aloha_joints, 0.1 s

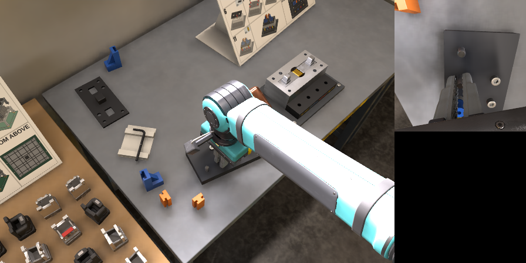R joints 17 0 107 0 72 85, 624 -177 40, 1 0 -100, 98 -21 1, 9. Camera 428 200 823, 32 -44 -84, -81 -59 0
[0.305, 0.005, 1.865, 0.002, 1.262, 1.481, 0.08]

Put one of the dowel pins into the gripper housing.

[0.310, -0.008, 1.794, 0.002, 1.344, 1.476, 0.00]
